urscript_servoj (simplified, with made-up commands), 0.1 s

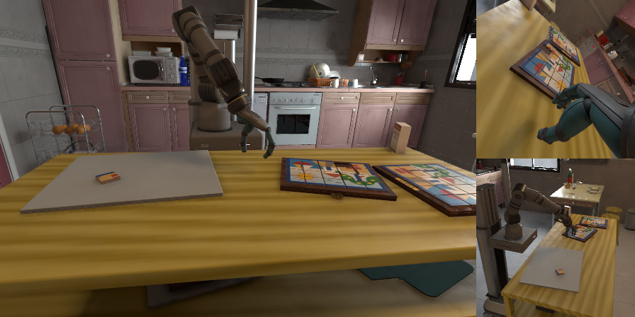R joints 46 30 56 109 5 34 -62, 478 95 885, -3 -7 -100, 50 86 -7, 51, tips 12 7 105, 18 71 105, 3 71 105. Torso joints 490. Base. Camera 1123 -36 1095, -93 12 -33, 12 99 2
servoj([0.7964, 0.5248, 0.9723, 1.9090, 0.0834, 0.5885, -1.0734])
rq_move(94)
set_thumb([0.012, 0.007, 0.105])
set_index([0.018, 0.071, 0.105])
set_middle([0.003, 0.071, 0.105])
set_torso([0.490])
set_base([0.000, 0.000, 0.0000])

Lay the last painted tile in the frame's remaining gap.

servoj([0.9809, 0.5425, 0.9790, 1.8985, 0.1126, 0.6392, -1.1876])
rq_move(93)
set_thumb([0.012, 0.008, 0.104])
set_base([0.000, 0.000, -0.0001])
